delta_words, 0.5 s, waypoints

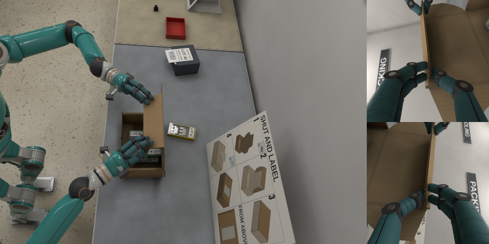R -2 836 426, 75 -6 65, -19 -97 12, 0, tips 0 -9 145, 12 7 146, -12 6 146. L -10 836 592, 79 -6 -60, 18 97 15, 0, tips 0 8 145, 12 -8 146, -12 -8 146. Base. Camera 1045, 11 85 52, 99 -13 0

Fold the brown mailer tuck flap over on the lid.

R right 11 down 10 near 2 tipnear 1 cw 2 tipright 9 open 1t500511495i500492497m500490495 L right 11 down 16 away 4 tipaway 2 ccw 2 tipright 8t500489494i500510496m500509496
